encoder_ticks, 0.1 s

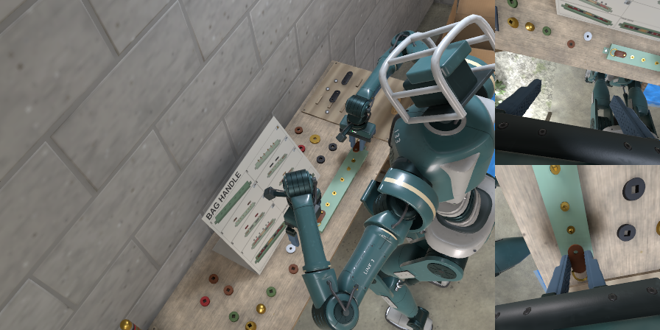R joints 66 38 -87 126 -113 91 -4, 318 -106 52, 1 1 -100, 100 1 1, 23. L joints 118 91 -84 136 -65 113 -130, 250 344 293, 0 0 -100, 0 -100 0, 110. Torso joints 360. Base. Camera -143 828 1493, 44 -39 -81, -83 -53 -19
2794,2485,1054,3482,760,3079,2008,23,3389,3089,1090,3594,1310,3336,566,110,360,0,0,2048

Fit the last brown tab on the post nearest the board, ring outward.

2785,2469,1047,3475,747,3075,2019,0,3389,3089,1090,3594,1310,3336,565,110,360,0,0,2048
